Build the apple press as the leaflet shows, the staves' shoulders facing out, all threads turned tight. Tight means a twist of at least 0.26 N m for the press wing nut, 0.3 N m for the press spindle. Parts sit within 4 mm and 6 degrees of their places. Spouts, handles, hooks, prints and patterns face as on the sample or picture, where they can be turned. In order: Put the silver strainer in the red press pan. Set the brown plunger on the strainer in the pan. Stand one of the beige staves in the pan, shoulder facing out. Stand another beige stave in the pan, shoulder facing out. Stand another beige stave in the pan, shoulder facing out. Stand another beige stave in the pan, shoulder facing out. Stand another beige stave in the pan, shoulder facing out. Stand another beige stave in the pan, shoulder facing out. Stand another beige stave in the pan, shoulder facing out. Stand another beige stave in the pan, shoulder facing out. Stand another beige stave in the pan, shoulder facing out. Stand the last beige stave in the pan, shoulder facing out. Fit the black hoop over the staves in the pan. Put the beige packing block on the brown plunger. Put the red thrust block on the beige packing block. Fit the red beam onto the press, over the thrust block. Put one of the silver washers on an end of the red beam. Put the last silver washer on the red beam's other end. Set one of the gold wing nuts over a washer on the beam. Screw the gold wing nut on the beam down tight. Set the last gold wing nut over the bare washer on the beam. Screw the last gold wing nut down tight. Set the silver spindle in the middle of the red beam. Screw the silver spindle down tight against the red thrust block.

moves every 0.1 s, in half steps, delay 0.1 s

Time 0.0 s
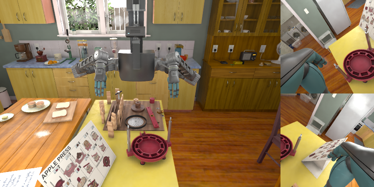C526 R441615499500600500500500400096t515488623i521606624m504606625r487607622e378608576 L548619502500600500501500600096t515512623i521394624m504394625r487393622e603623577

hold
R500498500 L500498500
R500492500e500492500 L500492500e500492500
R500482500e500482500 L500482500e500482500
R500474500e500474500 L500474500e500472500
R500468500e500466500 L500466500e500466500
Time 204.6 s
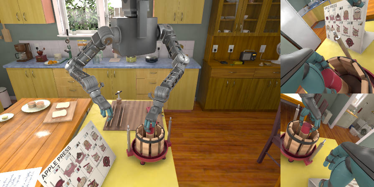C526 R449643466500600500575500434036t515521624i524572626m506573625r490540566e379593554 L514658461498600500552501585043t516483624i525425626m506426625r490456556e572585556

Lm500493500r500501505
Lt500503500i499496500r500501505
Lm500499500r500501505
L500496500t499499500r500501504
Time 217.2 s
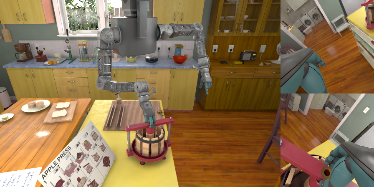C526 R514651461502600501530501404031t515523624i523570626m506570625r490543556e435618539 L625642562500600500485500599069t515511623i515398625m506457577r490460567e621539658

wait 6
R500504500t502516497i499491498m500493498
Rt500499500i500499500m500499500
Rt500498500i500502500m500502500
Rt500497500i500505500m500504500
R499502502t500493500i500509500m500509500r500499502
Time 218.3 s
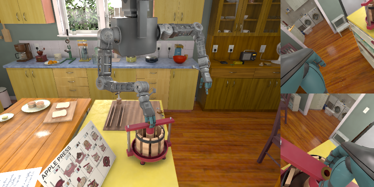C526 R514651461502600501530501404035t515521625i524571626m506571625r490543556e435618539 L625642562500600500485500599069t515512623i515398625m506457574r490460567e621539658

Rt500494500i500507500r500499505
Rt500497500i500503500m500503500r500499505
Rm500499500r500499505
R500496500t500501500r500499505 L493504502500502500500
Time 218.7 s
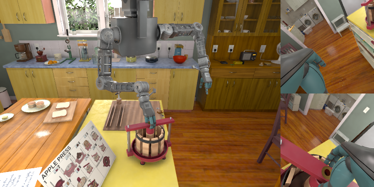C526 R514652461502600502530501404049t515515625i524578626m506579625r490542560e435618540 L625642562500600500485500599069t515512623i515398625m506457574r490460567e621539658

R500488500r500498504 L483510507500504500500
R494478500i500499500r500499503 L462522516500508500500t500485501i499511500
R487466500500498500500 L441536524500514500500t500482498
R468464501499492502500t500505500i500494499m500495500 L422548531500518500500t500485495i500510498
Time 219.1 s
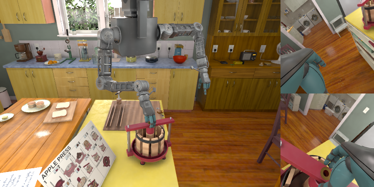C526 R513649461502600501530501404047t515516625i523578626m506577625r490540565e435618539 L621645564500600500488500599064t515508623i515400626m506457574r490460567e621540658

R443468502499486502500 L412554536500520500500t501488488i501510487
R413478505499480502500t500503500i500498500m500499500 L403556538500522500500t501490486i501512483
R393486508500474500500t501512498i500494499m500495498r500500498 L401558539500524500500t500494491i501510486
R383494509500470500500t501505499i500498500m500497499r500500499 L400560541500524500500t500495494i500503494
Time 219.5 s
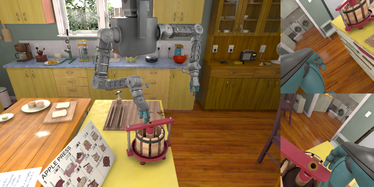C526 R502642462501600501539501408038t515520625i523573625m506573625r490540566e424617539 L603656571500600500502500600034t516487613i516420614m506457574r490460567e622544657

R378500510500470500500t501511498i500494499m500493499r500500498 L400562541500524500500t499500500i500499500
R374502510498470501500t499495501i500503501m500502501r500500501 L401560539500524500500t500496498i500503499m500500499r500500499
R374504510498470501500t499494501 L403558538500524500500t500498499i500502500m500499500
R381506508500472500500 L407556539502524501500t500497499i500502499m500500499
